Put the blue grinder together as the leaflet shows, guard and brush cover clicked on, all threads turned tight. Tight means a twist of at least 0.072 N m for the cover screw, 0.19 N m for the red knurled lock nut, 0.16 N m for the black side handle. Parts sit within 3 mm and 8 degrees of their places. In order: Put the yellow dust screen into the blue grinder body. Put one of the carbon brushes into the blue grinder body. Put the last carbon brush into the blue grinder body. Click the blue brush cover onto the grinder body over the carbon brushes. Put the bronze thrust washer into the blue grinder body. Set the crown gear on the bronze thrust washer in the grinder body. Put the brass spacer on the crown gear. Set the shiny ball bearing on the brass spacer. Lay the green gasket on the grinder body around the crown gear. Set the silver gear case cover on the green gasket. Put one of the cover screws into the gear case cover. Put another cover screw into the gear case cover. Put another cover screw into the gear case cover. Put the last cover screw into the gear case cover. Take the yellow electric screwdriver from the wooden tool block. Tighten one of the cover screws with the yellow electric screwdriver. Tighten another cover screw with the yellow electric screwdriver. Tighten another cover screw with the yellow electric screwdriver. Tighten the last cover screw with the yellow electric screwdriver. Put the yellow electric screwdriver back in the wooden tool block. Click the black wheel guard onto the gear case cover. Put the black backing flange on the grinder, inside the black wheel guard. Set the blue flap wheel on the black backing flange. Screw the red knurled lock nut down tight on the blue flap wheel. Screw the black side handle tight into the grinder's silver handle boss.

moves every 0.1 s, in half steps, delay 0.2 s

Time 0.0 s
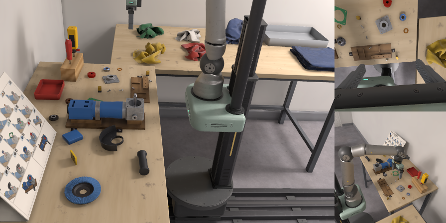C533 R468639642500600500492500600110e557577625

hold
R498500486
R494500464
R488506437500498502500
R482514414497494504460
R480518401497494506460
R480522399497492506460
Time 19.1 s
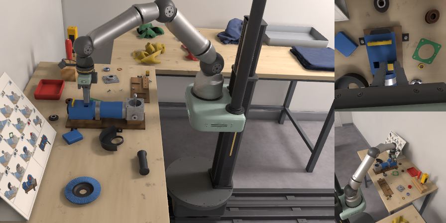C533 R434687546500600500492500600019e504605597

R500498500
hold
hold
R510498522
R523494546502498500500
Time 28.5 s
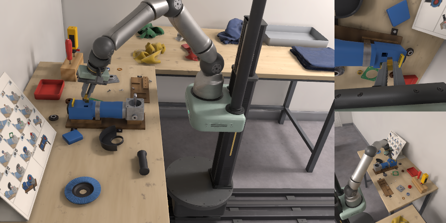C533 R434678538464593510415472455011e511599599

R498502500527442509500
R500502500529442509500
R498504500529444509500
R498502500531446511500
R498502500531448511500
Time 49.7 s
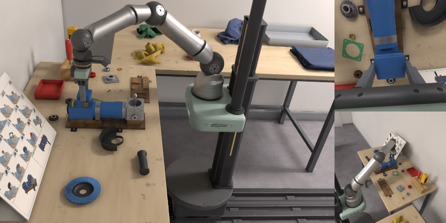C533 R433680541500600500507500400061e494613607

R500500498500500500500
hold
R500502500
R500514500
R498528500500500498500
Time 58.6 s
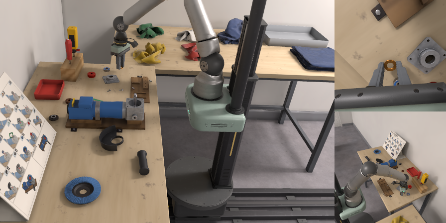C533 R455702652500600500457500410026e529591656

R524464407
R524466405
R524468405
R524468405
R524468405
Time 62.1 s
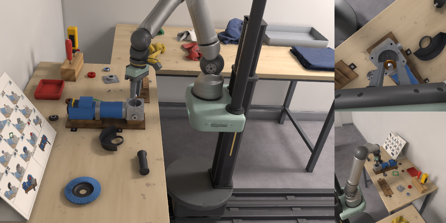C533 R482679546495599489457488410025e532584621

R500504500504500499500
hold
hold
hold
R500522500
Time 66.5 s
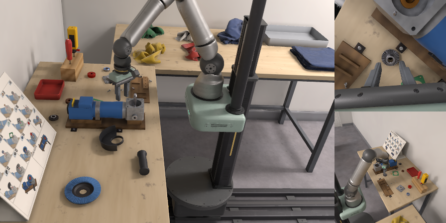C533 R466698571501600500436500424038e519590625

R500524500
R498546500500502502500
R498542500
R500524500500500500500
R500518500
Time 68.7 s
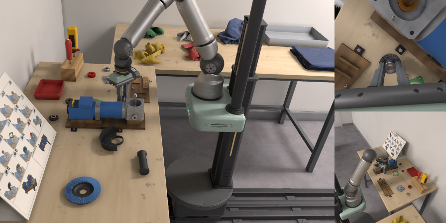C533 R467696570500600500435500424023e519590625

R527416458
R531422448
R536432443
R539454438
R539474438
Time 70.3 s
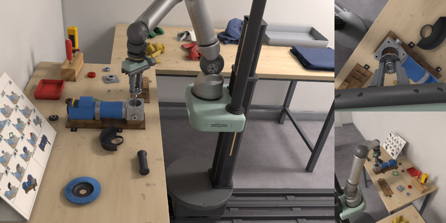C533 R482671546500600500435500424023e531584617

R500514500
R502514502493500507500
R501512504486500514500
R503508505488500510500
R502508500
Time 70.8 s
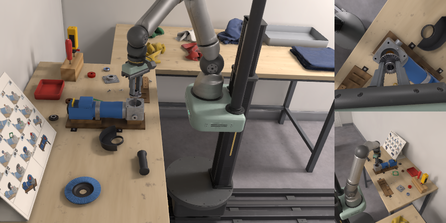C533 R482675546498600497435497424023e531584618

R498506498
R495504495503500496500
R495502495510500491500
R496502497514500488500
R498502498509500493500
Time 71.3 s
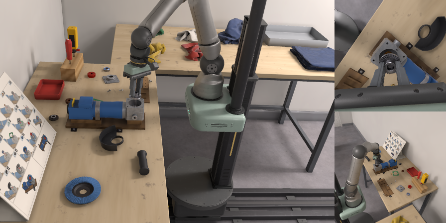C533 R482677546495600492435491424023e533583618

R500502500
hold
hold
hold
R500520500
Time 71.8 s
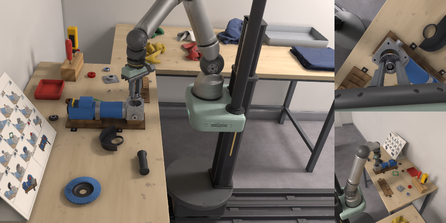C533 R482678546500600499435500424023e528585617

R500538500
R500544500
R500540500
R500532500
R500520500
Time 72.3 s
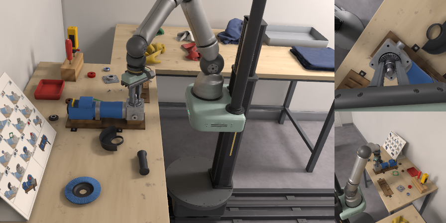C533 R482686546500600499435500424023e525587616

R500508500
hold
hold
R500502500500500500510
R500502500500500500505
hold
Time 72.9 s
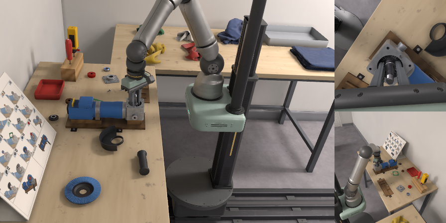C533 R482689546500600499435500424023e523588615

hold
R500498500
R500494500
R500472500
R500440500
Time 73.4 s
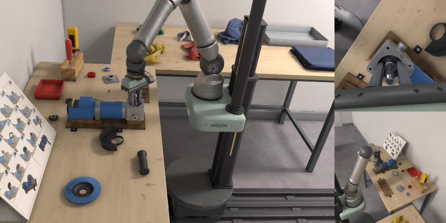C533 R482689546500600500435500424028e523588615

R500426500
R500432500
R500454500
R500480500
hold
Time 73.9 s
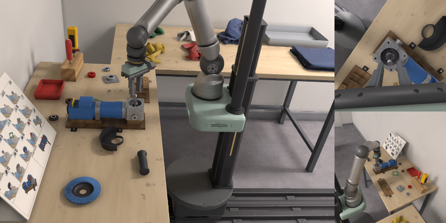C533 R482673546500600499435499424028e530585617

hold
hold
R482504513498498498500
R463508528497496493500
R444524541494492487500e448524532
R435540548489488482506
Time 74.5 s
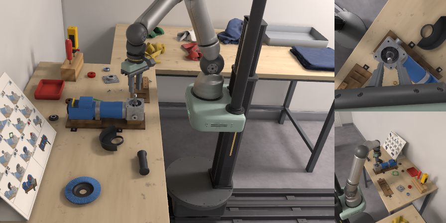C533 R481673547501600499436500424028e530585617

R430550553486484477500
R435552550486482475500
R435556550484484475500
R435558550484484477500
R437556548485486479500
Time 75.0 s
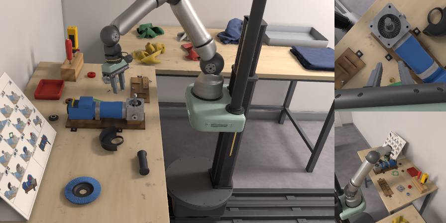C533 R463683560520597490446503416034e510596628

R442552543489490484500
R456540533491494490500
R472526522495496495500
R486514512
hold
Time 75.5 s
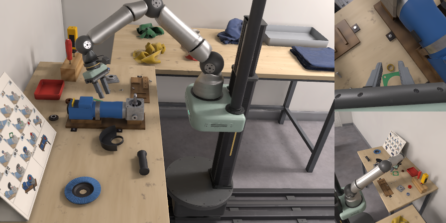C533 R447698572539590481456500410034e492615637

hold
hold
R505522497
R509544493
R507540493
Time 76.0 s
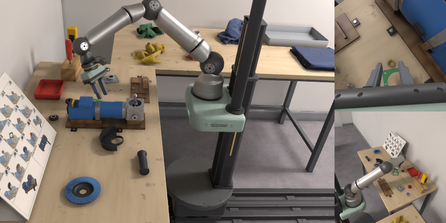C533 R445700574539590481457500410034e490618637

R505524497
R504518499
R504516499
R502510498
hold
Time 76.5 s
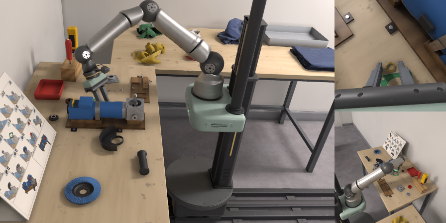C533 R447709573539590481457500410034e488620637

hold
R500502500500500500466
hold
hold
hold
hold
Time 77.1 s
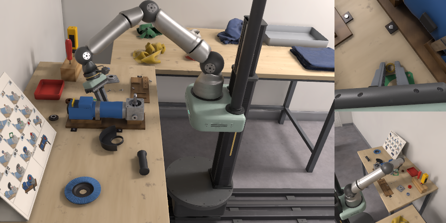C533 R447709573539590481457500410019e488621637

hold
R498490500
R500476498
R518460487
R538450470
R552438458
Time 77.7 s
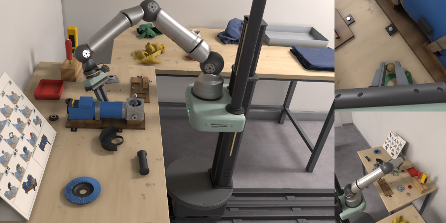C533 R448706572539590481457500410019e489620637

R560432455
R565428454
R565428452
R563430452
R563434450
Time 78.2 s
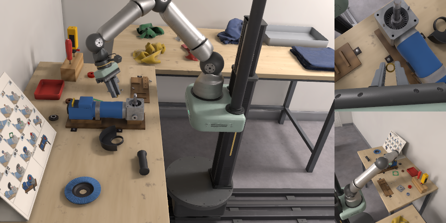C533 R463688560539590481457500410019e499607634

R565440452
R562450456
R546474465
R528498476
R512506490
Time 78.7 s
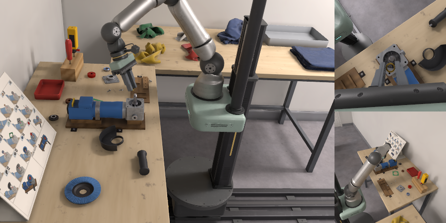C533 R481671547539590481457500410019e510596629

R504502499
hold
hold
R498508500
R498516500
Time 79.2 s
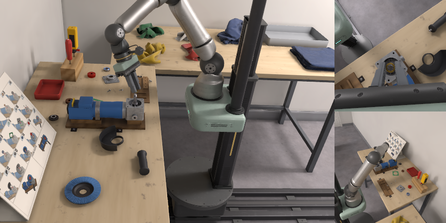C533 R483672545539590481457500410019e511595627

R500518500
R500514502498500500500
R499514504487500506500
R501512504476500512500
R504510503482500509500
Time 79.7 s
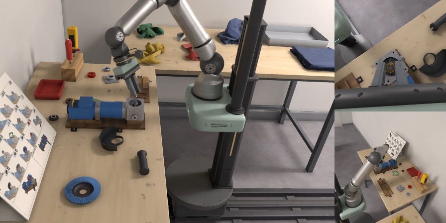C533 R483676545539590479457498410019e510596628

R500510500
R496506497
R495504493
R497504493513500494500
R498502498524500490500
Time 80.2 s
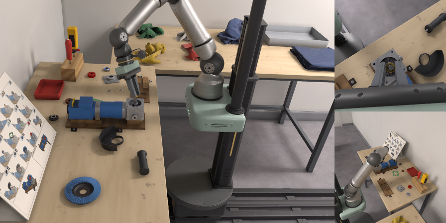C533 R483678546535589470457487411019e512595633

R498502498517500493500
R500502500
hold
hold
R500500500
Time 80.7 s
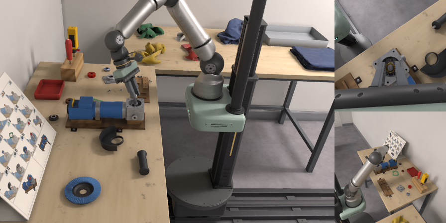C533 R483679545539590481457500410019e509597627

hold
R500504500
R500520500
R500534500
R500532500
R500520500
R500510500
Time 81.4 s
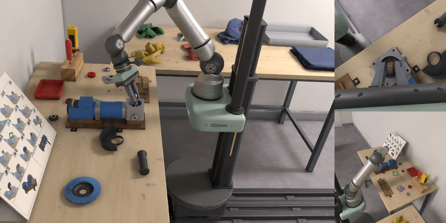C533 R483684545540590481457500410019e507598627

hold
hold
R500502500500500500510
R500502500500500500507
hold
hold
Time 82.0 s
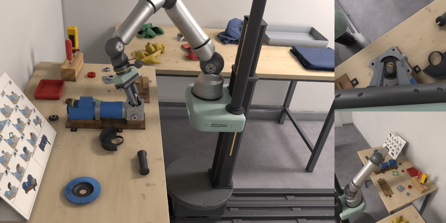C533 R483686545540590481457500410029e506599627

R500498500
R500494500
R500476500
R500450500
R500438500
R500444500
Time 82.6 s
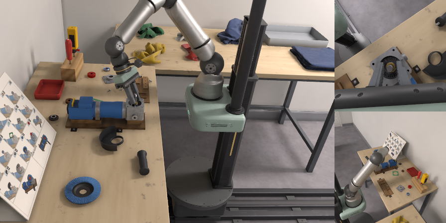C533 R483683545540590481457500410026e507598627

R500462500
R500482500
hold
hold
hold
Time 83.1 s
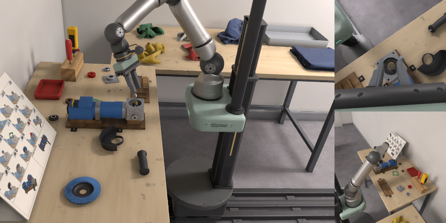C533 R483671545539590481457500410026e512595627

R490500521
R482498546502502500500
R472502570504504503500
R465508585505504507522
R460512595507504507500
R460516595507504509500
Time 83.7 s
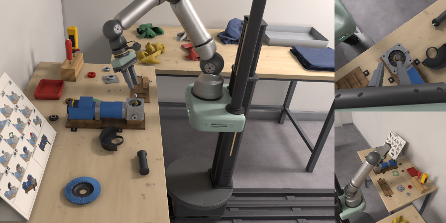C533 R479671555538591482456501410026e514594631

R460518593507506509500
R460518595509506510500
R460520595509506510500
R460522595508508512500
R460524595508508512500
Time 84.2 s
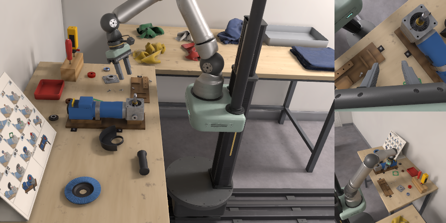C533 R468676581530594486451502413048e520591640

R460524593508508512500
R460524593508508512500
R462524593508506512500e503506529
R460526593508506513500e501508531
R460526593508508512500
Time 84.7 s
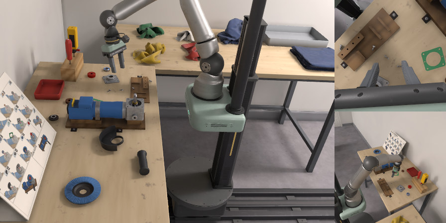C533 R457682608519598491445503417048e523591647

R460526593508508512500
R460528593506506511500
R462530591504506511500
R463532589505506509500
R463532587505506509500
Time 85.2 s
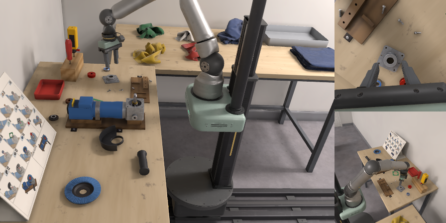C533 R446690634507600497439502421048e522594655

R467532578505504507500
R476526559503502505500
R484520538
R493512519
hold
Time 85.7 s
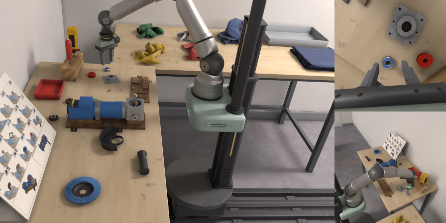C533 R437698656501600500435500424048e518601663

R500500500
hold
R500504500
R500524498
R500542498
